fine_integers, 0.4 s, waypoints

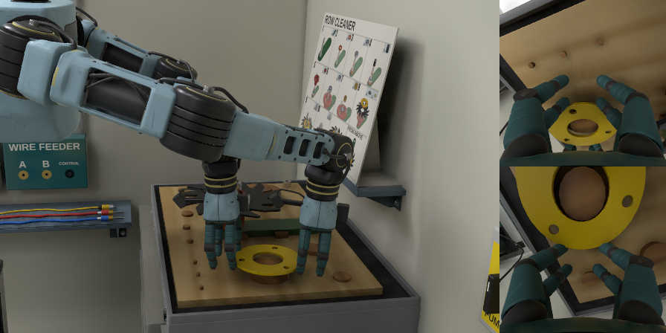R 551 -192 50, -7 3 -100, 31 95 0, 39, tips 18 -27 131, 19 28 131, -19 22 130, -19 -24 131. L 396 -143 49, 8 -2 -100, 31 95 0, 36, tips 19 26 131, 19 -26 131, -19 -28 131, -19 28 132. Base. Camera 217 -1198 563, 19 93 -30, 98 -19 4
55064,-19230,5044,-4863,-30295,-231,3937,1797,-2712,13094,1857,2846,13115,-1857,2247,13030,-1857,-2379,13051,39577,-14316,4907,4865,30240,-181,3618,1888,2616,13142,1857,-2622,13108,-1857,-2755,13137,-1857,2756,13155,0,0,0

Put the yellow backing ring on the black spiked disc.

54551,-18946,11467,-4895,-30172,-203,2437,1897,-2403,13089,1857,2198,13016,-1857,2042,13028,-1857,-2176,13051,40034,-14094,11530,4808,30189,-269,3710,1896,2614,13160,1857,-2632,13104,-1857,-2207,13038,-1857,2359,13052,-2,-2,0
